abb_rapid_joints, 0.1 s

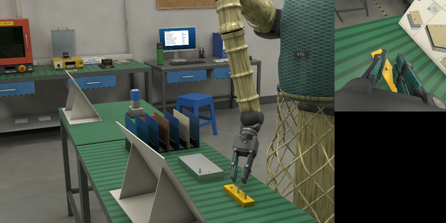R joints 111 -9 18 114 11 47 -19, 700 31 883, 66 20 -72, 30 -95 1, 24. Torso joints 819. Base. Camera 1854 771 1468, -71 -66 -25, -68 74 -2
MoveAbsJ [111.0,-9.0,17.9,113.8,11.2,47.3,-19.3], vmax, fine, tool0;
g_MoveTo 24.2;
Set_torso [819.3];
Set_base [0.0,0.0,0.0];

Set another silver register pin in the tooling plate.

MoveAbsJ [110.4,-8.7,18.0,113.2,10.6,47.3,-19.0], vmax, fine, tool0;
g_MoveTo 21.2;
Set_base [-0.1,0.0,0.0];
